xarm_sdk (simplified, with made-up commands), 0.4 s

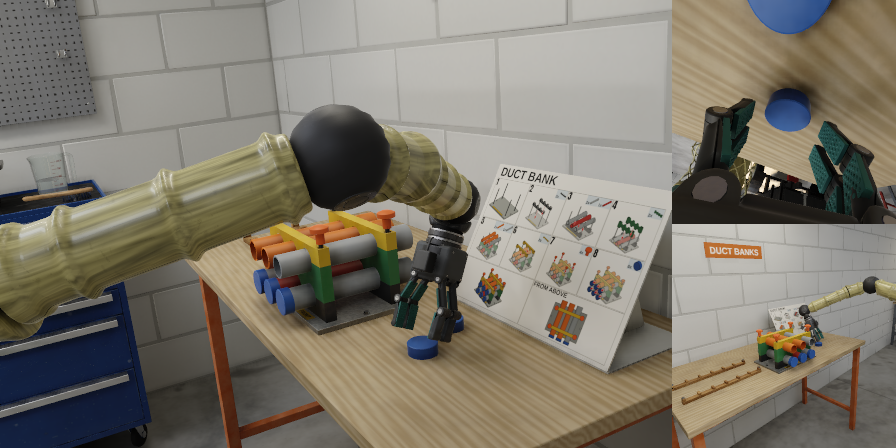R 716 -573 50, -44 17 -88, -37 -93 0, 74. Base. Camera -253 -975 526, 84 48 -25, 47 -88 -10
arm.set_servo_cartesian([716.2, -573.2, 49.6, -179.8, 28.0, -21.4])
arm.set_gripper_position(563)
base.move(0.0, 0.0, 0.0)

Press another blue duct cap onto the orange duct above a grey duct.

arm.set_servo_cartesian([705.9, -569.2, 29.4, -180.1, 28.0, -21.4])
